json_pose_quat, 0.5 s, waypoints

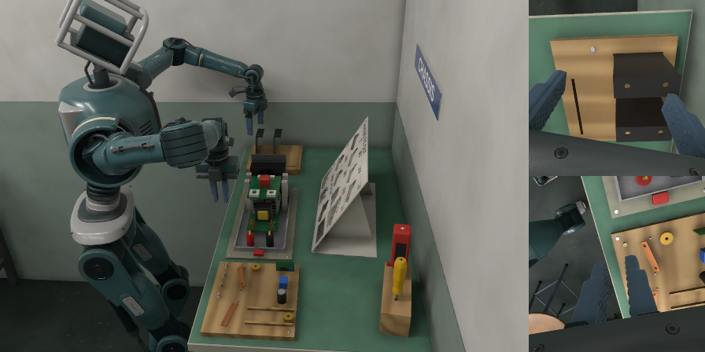R 312 -162 210, 1 0 -100, 97 -24 1, 18. L 472 423 137, -3 1 -100, 48 88 -1, 94. Base. Camera 308 -1383 995, 9 85 -51, 99 -13 -4
{"right": {"position": [0.312, -0.162, 0.210], "rotation": [0.002, 0.786, 0.618, 0.005], "gripper": 0.018}, "left": {"position": [0.472, 0.423, 0.137], "rotation": [0.015, -0.250, -0.968, 0.000], "gripper": 0.094}, "base": [0.000, 0.000, 0.000]}

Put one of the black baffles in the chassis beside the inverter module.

{"right": {"position": [0.312, -0.161, 0.210]}, "left": {"position": [0.485, 0.456, 0.131], "rotation": [0.017, -0.119, -0.993, -0.002]}}
